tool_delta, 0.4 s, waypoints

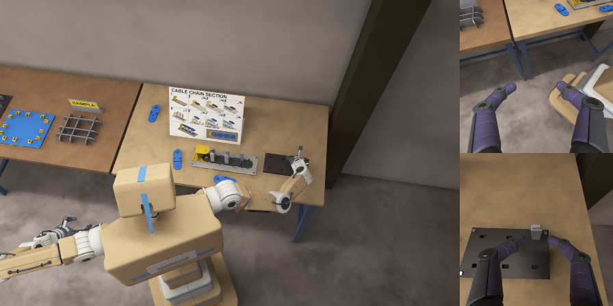R 342 1806 998, 11 76 65, 98 0 -17, 38, tips 0 -27 146, 0 27 147. L -720 1705 600, 29 72 63, 91 0 -42, 68, tips 0 43 146, 0 -42 147. Base. Camera 1895, -1 87 50, 100 1 0

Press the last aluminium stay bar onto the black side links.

R500499504500500500498t500502500i500497500 L500500500500500500501t500501500i500500500 B500500500
